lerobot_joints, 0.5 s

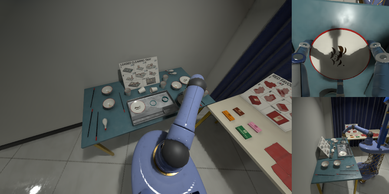R joints 40 68 -1 62 0 49 -111, 510 -389 797, -1 -1 -100, 33 94 -1, 141, tips 0 -81 146, 68 39 147, -67 38 147. Torso joints 583. Base. Camera 14 134 1601, 61 -14 -78, -23 -97 0
{"j1.pos": 40.0, "j2.pos": 68.5, "j3.pos": -1.0, "j4.pos": 62.3, "j5.pos": 0.2, "j6.pos": 49.3, "j7.pos": -111.2, "grip.pos": 100, "thumb_x.pos": 0.0, "thumb_y.pos": -81.3, "thumb_z.pos": 146.3, "index_x.pos": 67.6, "index_y.pos": 38.6, "index_z.pos": 146.7, "middle_x.pos": -66.9, "middle_y.pos": 38.0, "middle_z.pos": 146.9, "t1.pos": 582.8, "forward.pos": 0.0, "left.pos": 0.0, "turn_left.pos": 0.0}

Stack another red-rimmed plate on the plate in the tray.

{"j1.pos": 39.3, "j2.pos": 64.5, "j3.pos": -1.0, "j4.pos": 65.9, "j5.pos": 0.1, "j6.pos": 49.7, "j7.pos": -110.4, "grip.pos": 87, "thumb_x.pos": 0.0, "thumb_y.pos": -68.3, "thumb_z.pos": 150.3, "index_x.pos": 48.6, "index_y.pos": 28.6, "index_z.pos": 151.7, "middle_x.pos": -49.4, "middle_y.pos": 27.8, "middle_z.pos": 150.8, "t1.pos": 582.9, "forward.pos": 0.0, "left.pos": 0.0, "turn_left.pos": 0.0}
